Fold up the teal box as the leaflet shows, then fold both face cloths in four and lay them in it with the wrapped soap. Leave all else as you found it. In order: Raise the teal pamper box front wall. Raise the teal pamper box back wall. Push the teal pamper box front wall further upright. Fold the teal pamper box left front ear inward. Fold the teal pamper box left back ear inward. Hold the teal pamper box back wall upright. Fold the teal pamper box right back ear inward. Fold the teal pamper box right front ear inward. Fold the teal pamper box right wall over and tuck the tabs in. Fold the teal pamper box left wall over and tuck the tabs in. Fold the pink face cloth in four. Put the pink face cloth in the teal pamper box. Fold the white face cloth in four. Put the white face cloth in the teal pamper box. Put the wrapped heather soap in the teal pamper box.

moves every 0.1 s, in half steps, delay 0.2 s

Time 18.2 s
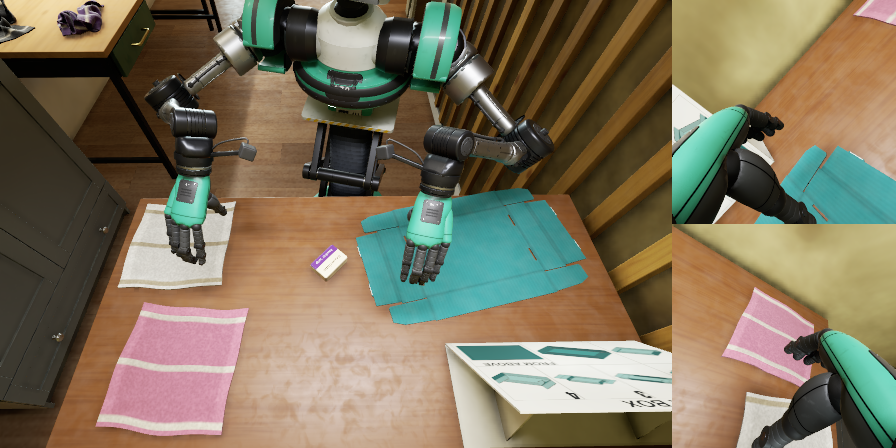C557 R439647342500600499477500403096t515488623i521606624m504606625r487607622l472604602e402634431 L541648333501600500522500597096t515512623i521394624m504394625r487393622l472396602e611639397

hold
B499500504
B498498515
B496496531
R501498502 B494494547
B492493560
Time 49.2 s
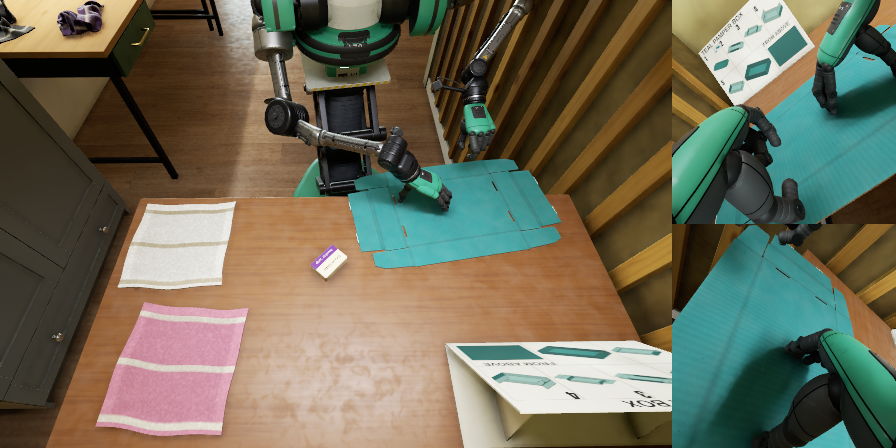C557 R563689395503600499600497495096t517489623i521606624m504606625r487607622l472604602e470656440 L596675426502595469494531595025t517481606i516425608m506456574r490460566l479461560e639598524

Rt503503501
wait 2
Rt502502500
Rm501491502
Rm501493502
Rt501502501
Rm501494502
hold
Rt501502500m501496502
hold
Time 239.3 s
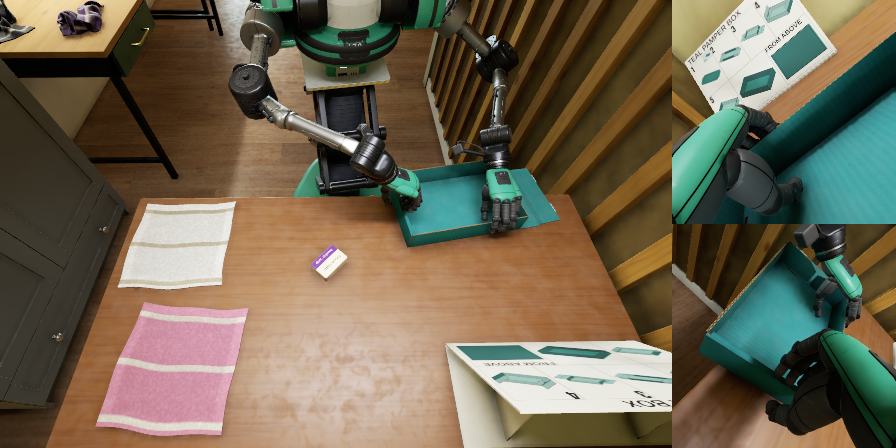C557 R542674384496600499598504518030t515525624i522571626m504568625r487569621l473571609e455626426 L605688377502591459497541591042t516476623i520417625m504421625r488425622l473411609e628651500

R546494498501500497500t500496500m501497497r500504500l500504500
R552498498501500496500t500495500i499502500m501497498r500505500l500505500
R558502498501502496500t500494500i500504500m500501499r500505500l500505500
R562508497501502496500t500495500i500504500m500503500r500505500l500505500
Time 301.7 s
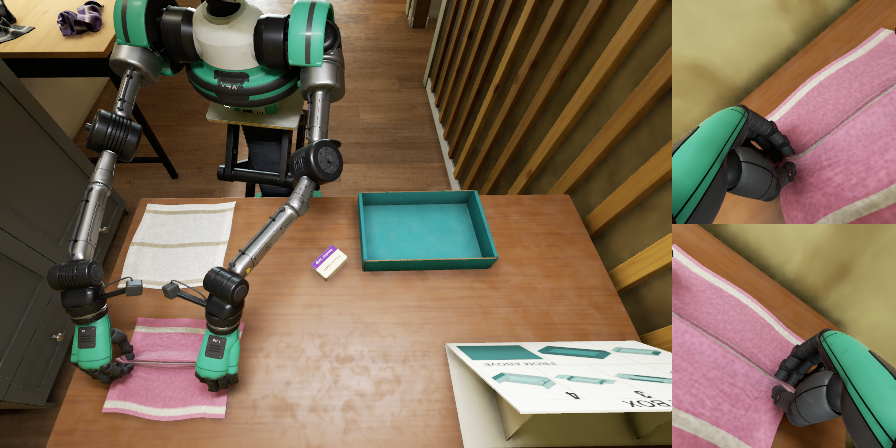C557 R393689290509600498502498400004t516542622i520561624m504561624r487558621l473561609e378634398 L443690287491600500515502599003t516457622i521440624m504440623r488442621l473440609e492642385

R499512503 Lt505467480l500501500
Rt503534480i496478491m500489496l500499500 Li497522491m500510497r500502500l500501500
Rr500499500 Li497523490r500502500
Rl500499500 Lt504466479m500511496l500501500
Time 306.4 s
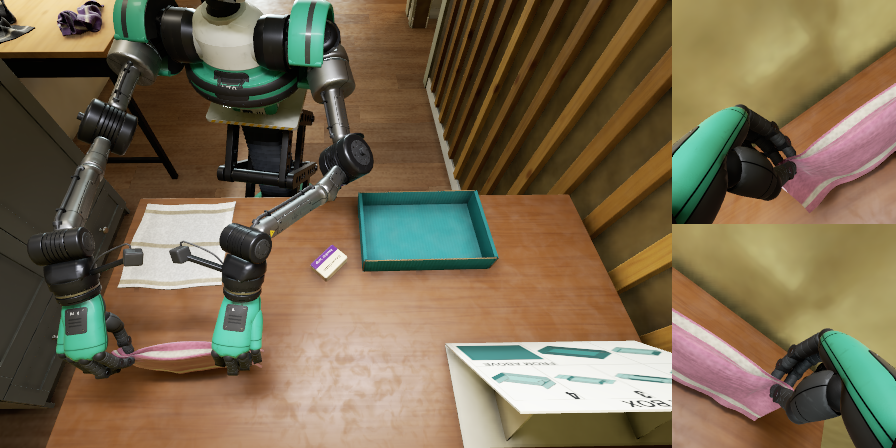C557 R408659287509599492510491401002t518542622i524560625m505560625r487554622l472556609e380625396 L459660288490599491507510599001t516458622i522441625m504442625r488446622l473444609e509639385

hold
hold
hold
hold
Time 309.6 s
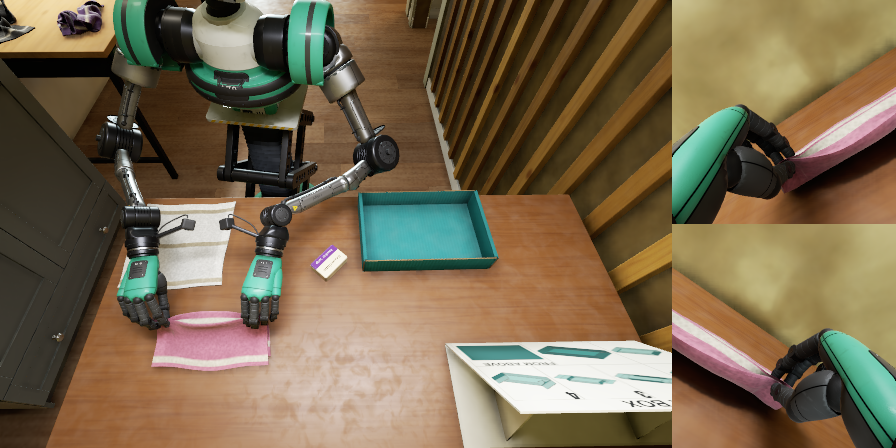C557 R409680310514585450509448415002t519544622i524562626m505561626r487553622l472555609e355665426 L459681310487585450506551586001t515456622i520439626m504441625r488447622l473446609e530663413

R501516523489500499500m499485493 L501516523490500501500
R501512523491500499500 L500514521490500501500
R500512521491500499500t503534479 L500512521492500501500
R500512519491500499500 L500512519492500501500
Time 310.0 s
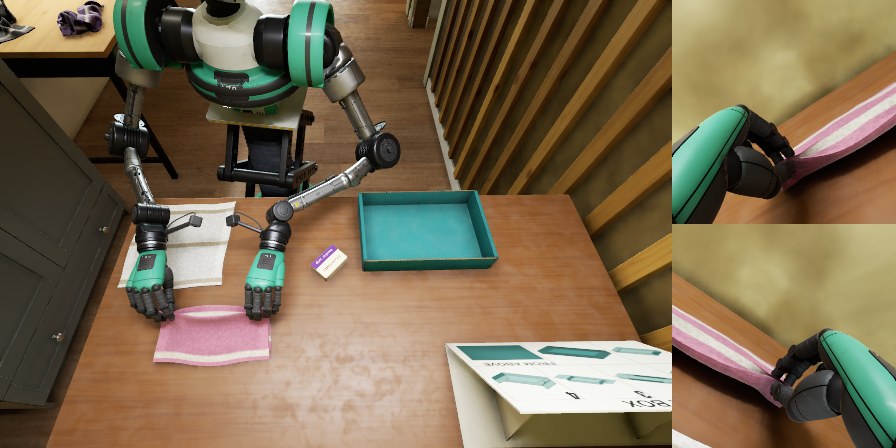C557 R409684315515581443508441420002t519545622i524562626m505561626r487553622l472555609e355670434 L459684315487581443506558581001t515456622i520439626m504441625r488447622l473446609e532666419

R500510519r500499500 L501510516494498500500
R499510517494500500500 L501510516494498500500
L499504511
hold
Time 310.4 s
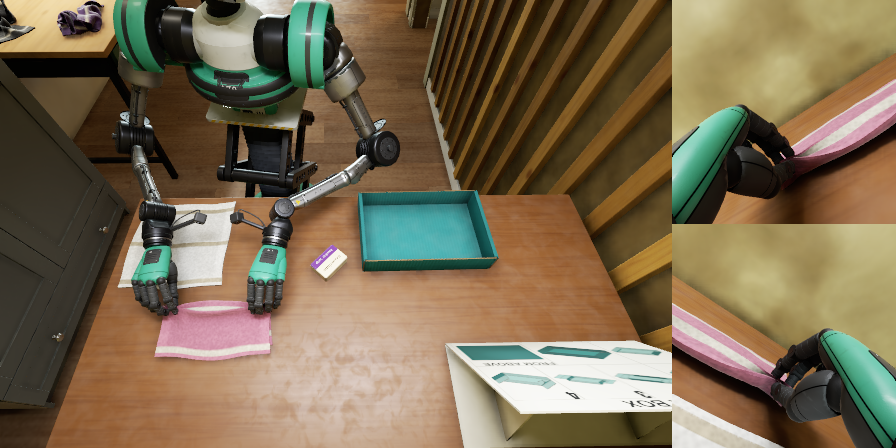C557 R409686318515577439508437423002t518545622i524562627m503561626r487553622l472555609e356673439 L459686319486578439506562578001t515456622i520439626m504441625r488447622l473446609e532668424

hold
hold
L500500500
hold
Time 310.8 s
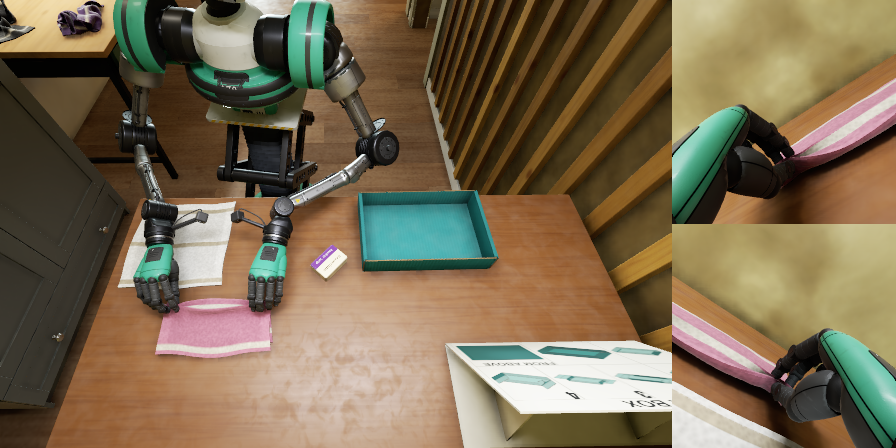C557 R409687319515576437508435424002t518545622i524562627m503561626r487552622l472555609e357674441 L459687320487577437506564577001t515456622i520439626m504441625r488447622l473446609e532669426

hold
Rt502529484i495476490m501487494 L500498500500502500500t505470484i500524490m501511495
R501498502t501525487i496478491m501488495 L501496502503502501500t504474487i500522492m501510496
Rt501518492i499481493m501491496r500501500l500501500 Lt503481492i501518494m501508497r500499500l500499500
Rt501502499i502490497m501495498r500505500l500504500 Lt501497498i503509497m500503498r500496500l500495500
R500498500t498491502i499496499m501499499r500508500l500506500 Lt499508501i500502498m500500499r500493500l499492500
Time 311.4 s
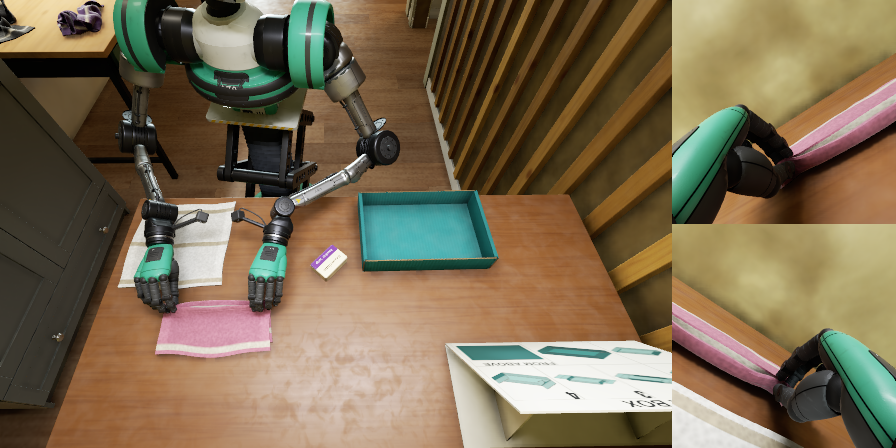C557 R409687320515576437508435424002t516545622i520563627m503560626r487552622l472555609e357674441 L459687320486577438506563577002t516457623i520439627m504441626r488447622l473446609e532669425

R501496502t498490502l500506500 L500498500t499508502i500503499m500501499r500495500l500494500
R501494502502500499500t498488502i500500499m500502499r500506500l500506500 L501496502t499511502i500498499m500498499r500494500l500494500
R499494504i500500499m500502500r500502500l500503500e488492495 L501494504t499508501i500498500
R500492506504500501500t499493500i500505499m500505500r500505500l500506500 L500492506502500499500t500508500i500494500m500494500r500494500l500494500
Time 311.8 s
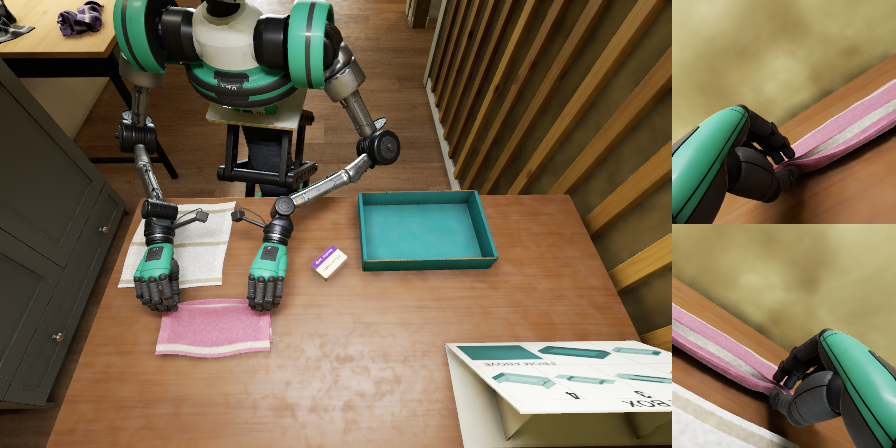C557 R409686320515576437508435424009t516535624i521560626m504560625r487560622l472561609e357674441 L459687320486577438506563577009t515464624i521441626m504440625r488441622l472439609e533669425

R501490510t500499500i500502500m500502500r500502500l500502500 L499490511504502499500t500501499i500498500m500498500r500498500l500498500
R501486516504500501500t500496499i500507500m500506500r500506500l500506500 L499486517506502498500t500504499i500494500m500495500r500494500l500494500
R500486527506500500500t500499500i500503501m500503500r500503500l500502500 L502484525506500500500t500501500i500497500m500498500r500497500l500498500
R499482536506498500500t500496500i500505500m500505500r500505500l500505500 L500480534506500500500t500504500i500495500m500495500r500495500l500495500
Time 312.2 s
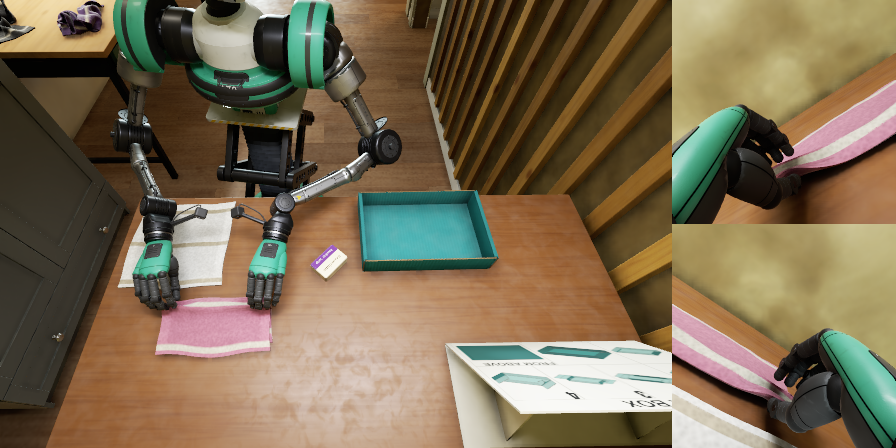C557 R409685321515577439508437423020t514528625i521563625m504564625r487564622l472566609e354673441 L459685322486578439506562578021t515472624i521436625m504436625r488436622l472434609e534668425

R498480539506498500500t501498500m500502500l500502500 L502480539508500499500e520486504
R492474534509500501500t501497500i500504500m500503500r500503500l500504500 L505474536510500499500t500503500i500497500m500496500r500497500l500497500e525480500
R488472527511500501500i500502500l500502500 L512472530510500499500t500503500i500498500r500498500l500498500
R484472522511500501500t500498500i500502500m500502500r500502500l500503500 L516470522508500499500i500498500r500498500l500498500
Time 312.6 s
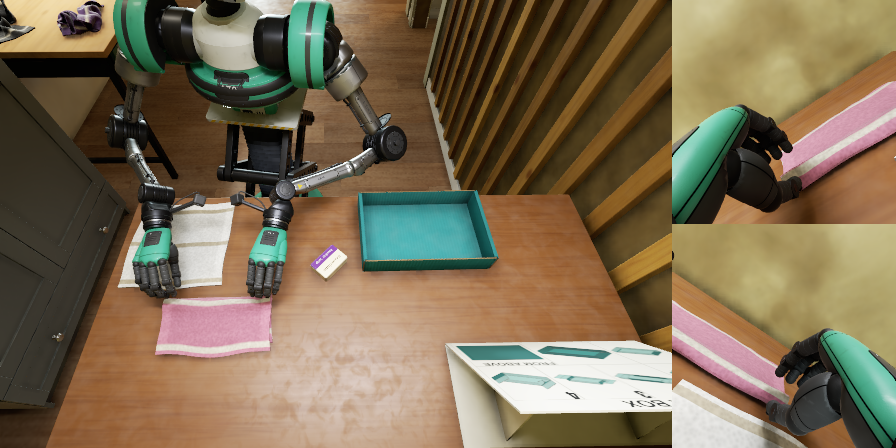C557 R409681328515580442508441420028t515525624i521568625m504569625r487569622l472571609e350672443 L459681329486581443507558581029t515475624i521431625m504431625r487431622l472429609e537666426

R485474519509500501500t500498500i500502500m500502500r500502500 L514476519508500498500i500498500m500499500r500498500l500498500
R486476517507500502500 L512476517508500498500m500499500
R488478514506500500500t500498500r500502500l500501500 L511478515508500499500t500501500m500499500l500499500
R490482514506500500500m500501500r500501500 L511480513506500500500m500499500
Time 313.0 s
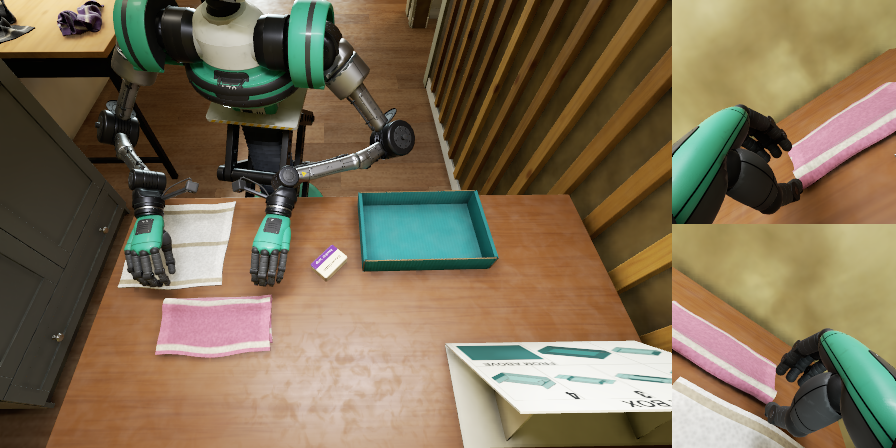C557 R406676333514584448509446416033t515523624i521571625m504571625r487572622l473574609e345668443 L462676334487585448507553585034t515477624i521429625m504429625r487428622l472426609e541662426

R491484511506500500500 L508484512504500499500
R494490508 L505490509504500499500
hold
hold
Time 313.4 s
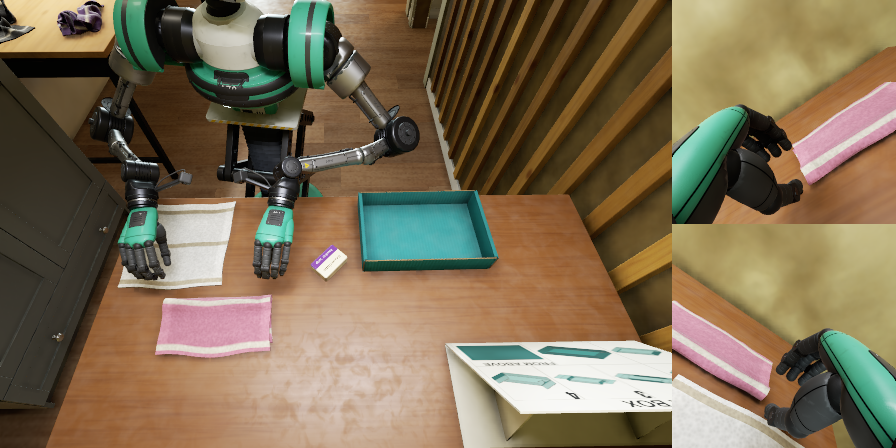C557 R404673336514586451509450414036t515521624i521572625m504572625r487573622l473575609e342666443 L464673337487586451507550587035t515478624i521428625m504428625r487428622l472426609e544659426

hold
hold
R497498503503500501500i500501500l500501500 L496498495502506499500t500501500i500499500m500499500r500499500l500499500
R493496504t500499500m500501500r500501500 L493498490504512499500t500502500r500498500l500498500
R489494506504500501500 L492496488503516497500i500499500m500499500
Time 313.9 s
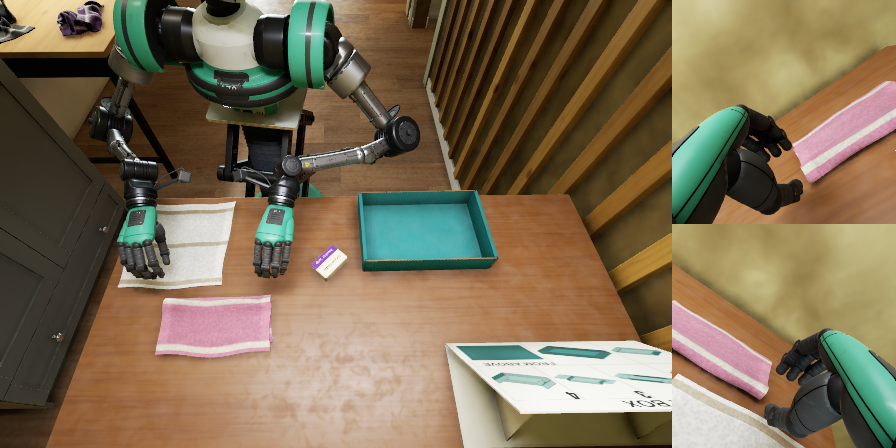C557 R404673336514586451509450414036t515521624i521572625m504572625r487573622l473575609e341666443 L464673337487587452507549587035t515478624i521428625m504428625r487428622l472426609e544659426

R488496508504500501500i500501500l500501500 L490498488505516496500i500498500m500499500
R488496508504500501500 L488496489505518496500m500499500
R488496508504500501500t500499500i500501500m500501500r500501500 L488496487506518498500t501502500m500498500r500499500l500498500
R488496508506500500500 L488496487506520498500i500499500
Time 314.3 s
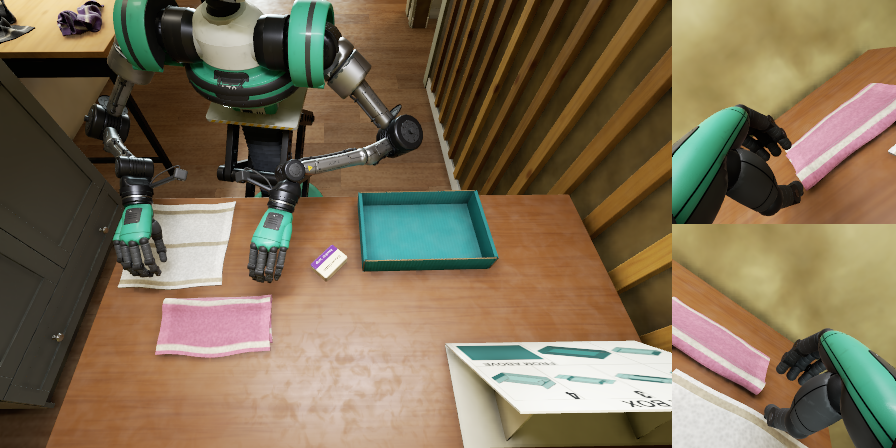C557 R402672337514588454509453412037t515521624i521573625m504573625r487574622l473576609e340664444 L462672334484589457518545587038t514480624i521426625m504426625r487426622l472424610e545656423

R486496509506500500500t500498500i500501500m500501500r500501500l500501500 L487496485508522498500t500502500i500498500m500498500r500498500
R484496509506500500500t500499500 L486496483507524496500i500499500
R485494511507500502500t500498500i500501500m500501500r500501500l500502500 L486496481507524496500t500502500i500498500m500498500r500498500l500498500
R483494512509500501500t500499500i500501500 L484496482509526495500
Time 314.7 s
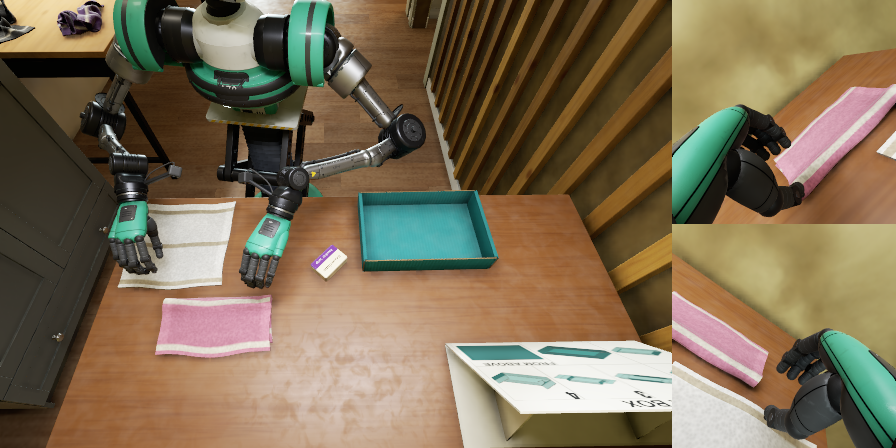C557 R399671339514589457509456411040t515519624i521574625m504574625r487575622l473576609e337663444 L460672332480591464531541586042t515482624i521424625m504424625r487424622l472422610e546653420

R483494512509500501500t500498500i500502500m500502500r500502500 L481496481509528495500t500503500i500498500m500498500r500498500l500497500
R481494512509500501500t500499500i500501500m500501500 L481494479509530495500
R479494513509500501500t500498500i500502500m500502500l500501500 L481496479509530495500t500503500i500498500m500498500r500497500l500498500
R479492513509500501500i500501500m500501500 L478494478509532495500i500498500
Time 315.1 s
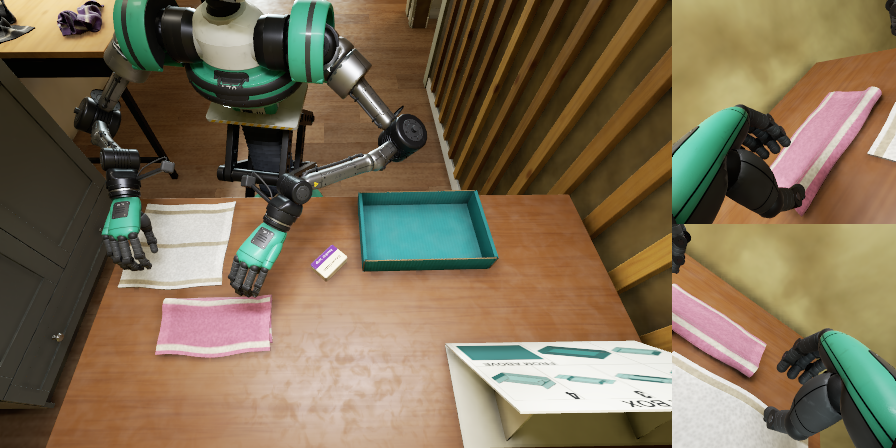C557 R396670342513592462510461408043t515518624i521576625m504576625r487576622l473578609e335660445 L456671328478594473548534581046t515484624i521423625m504422625r487422622l472419610e545649414

R477494514509500501500i500502500m500502500r500502500l500502500 L478494478511534494500t500502500i500497500m500498500r500497500l500498500
R478494516509502501500i500501500m500501500 L478496476510534493500m500498500
R478494516509502501500t500498500i500502500m500501500l500502500 L476500478508534493500t500502500i500498500m500498500r500498500l500498500
R480496515511500501500i500501500m500501500 L472504479506536492500m500498500
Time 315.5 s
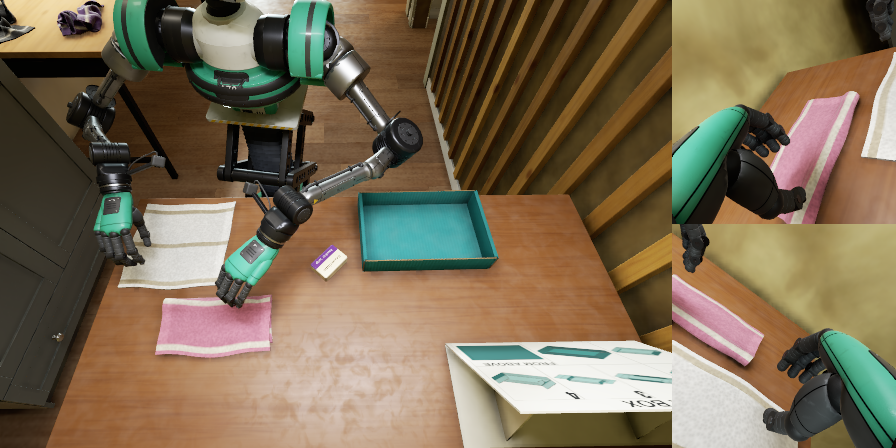C557 R391669345512594468510467406046t515517624i521577625m504578625r487578622l473580609e331657446 L452670324477596485566527570051t515486624i521420625m504420625r487419622l472417610e540645406

R478496516511500501500i500502500m500502500r500502500l500502500 L473506481505536490500t500503500i500498500m500498500r500498500l500498500
R478496516508500499500i500501500 L471508482503534489500i500498500m500498500
R480496515508500499500t501498500i500501500 L473508481503534489500i500498500m500498500r500498500l500498500
R480498515509500501500i500501500e482480508 L474508483503534491500t500502500i500498500m500498500r500498500
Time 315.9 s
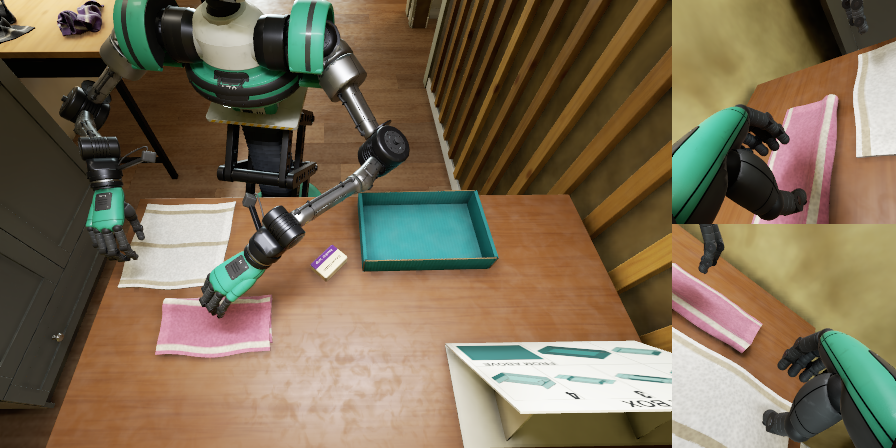C557 R387668348511596474509473404049t514515624i521579625m504579625r487579622l473582610e328654447 L447672320481598495583518553056t515489624i521418625m504418625r487417622l472415610e531644397

R480498515507500502500i500502500m500501500r500501500l500501500 L474508483503532491500i500498500m500498500r500498500l501498500
R481498512507500502500t500499500 L476508483501530491500
R483496512506500500500t500499500m500502500r500502500l500502500 L476506485501528491500t500502500i500498500m500498500r500498500l500498500
R483496512506500500500 L479508486503526491500
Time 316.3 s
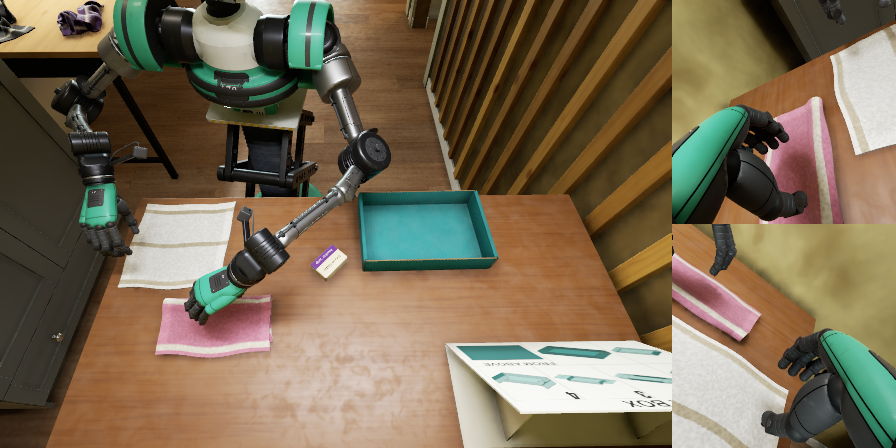C557 R383668351510597479510478403051t515513624i521580625m504580625r487580622l473582610e325650449 L442674317487599501593512535060t515491624i521416625m504416625r487415622l472413610e519642390

R483498514506500500500t500499500i500501500 L479508488503526491500t501502500i500498500m500498500r500498500
R485498511506500500500t500499500 L482508489502524493500
R485498511506500500500t500498500i500501500m500501500r500501500l500501500 L484512490502522493500t500502500i500498500m500498500r500498500l500499500
R484498509507500502500i500501500 L487518492501516496500i500499500
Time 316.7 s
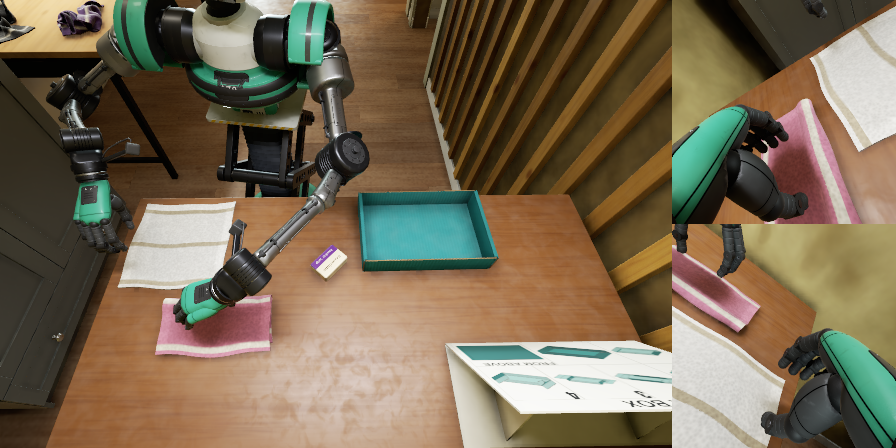C557 R379668354510598484510483402054t515513624i521581625m504582625r487582622l473584609e323648451 L438675314495600505599505514064t515493624i521414625m504414625r487413622l472411609e507637384

R484498509509500501500t500498500i500502500m500502500r500502500l500501500 L489520493501512496500t500502500i500498500l500498499
R482498510509500501500 L494526495i500499500
R482498510509500501500t500498500i500502500l500501500 L495528497t500502500i500499500m500499500r500498500l500498499
R482498508511500501500t500499500 L498532501500500500500i500499500l500499500
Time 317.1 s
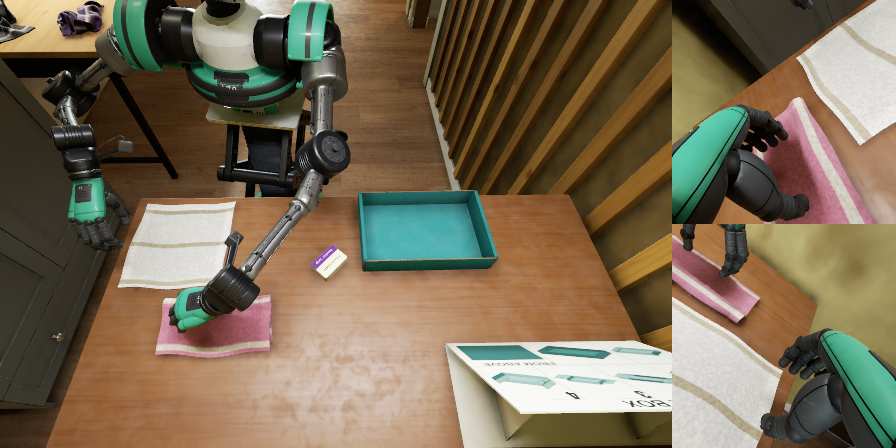C557 R376668356510599489510488401057t515511624i521583625m504583625r487583622l473586609e321646452 L436679312499600507600501503067t515494624i521412625m504412625r487412622l472410609e496633382

R483498507509500501500 L500530500
R489500504506500500500 L502522499
hold
hold
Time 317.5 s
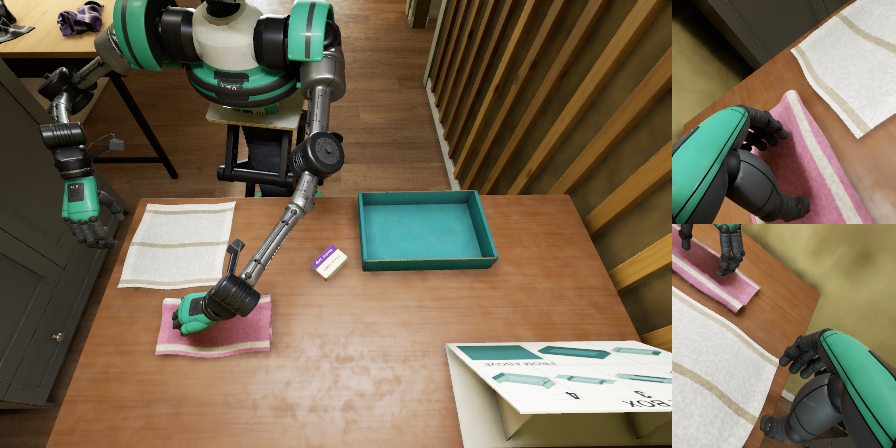C557 R373667358509599495510494401059t515510624i521584625m504584625r487584622l473587609e320644453 L435685312499600507600501503069t515496624i521411625m504411625r487410622l472408608e493634382

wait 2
L500500500
L498508501
L498514501
L499514503
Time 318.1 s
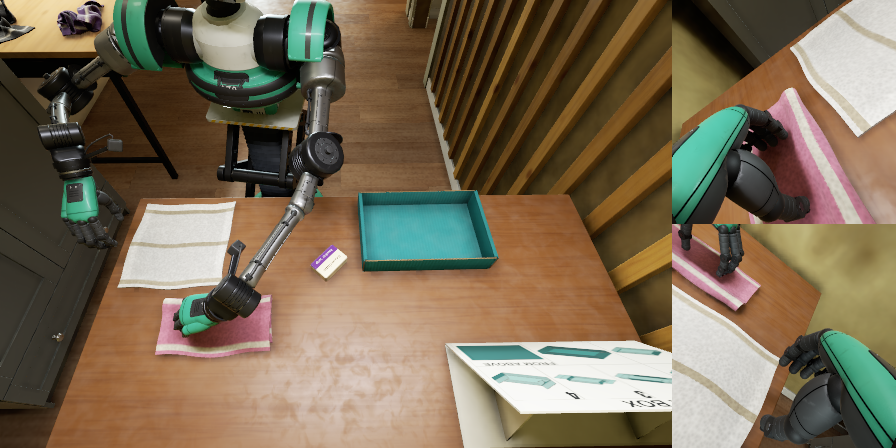C557 R372667358509599496510495401059t515510624i521584625m504584625r487584622l473587609e320643452 L435686312499600507600501503070t515496624i521411625m504411625r487410622l472409609e493634382

L501510502
L501508502
L501510502
L501510502
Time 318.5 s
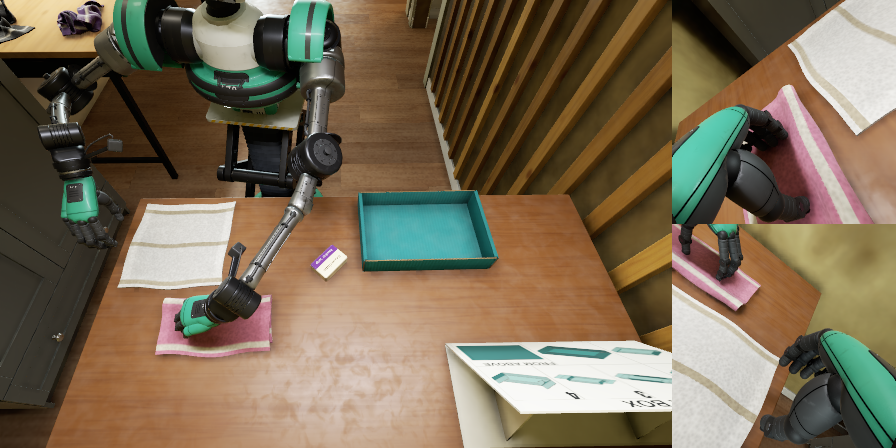C557 R372668358509599496510495401059t515510624i521584625m504584625r487584622l473587609e320643452 L435688312499600507600501503070t515496624i521411625m504411625r487410622l472409609e492635382

L501510502m501499500
hold
R500500500
Lm501499501
